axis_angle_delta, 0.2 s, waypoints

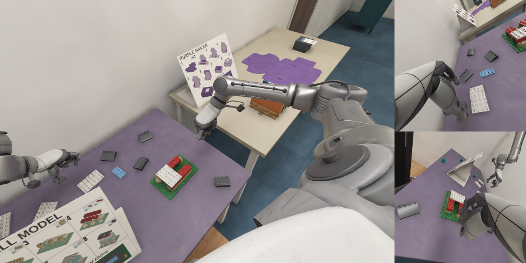R 538 -355 152, 0 0 -100, -4 100 0, 0, tips 25 66 92, 24 60 107, 6 44 69, -10 40 64. L 688 172 131, 3 -4 -100, -63 77 -6, 30, tips 14 -18 123, 17 -81 123, 7 -47 80, -11 -43 72. Base. Camera 122 -44 778, 55 -35 -75, -54 -84 0

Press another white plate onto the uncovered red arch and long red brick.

right position: 0.2 -2.0 0.9; rotation: 0.08 0.02 -1.00 2.0; thumb: -0.1 -0.1 1.1; index: -0.1 -0.9 -3.2; middle: 0.0 0.0 0.0; ring: 0.0 0.0 0.0
left position: 0.0 0.1 -5.0; rotation: -0.11 -0.10 -0.99 7.9; gripper: 2.5; thumb: 0.0 -0.6 0.0; index: 0.0 0.6 -0.1; middle: 0.0 0.0 0.0; ring: -0.1 -0.1 -0.1
base: 0.0 0.0 0.0
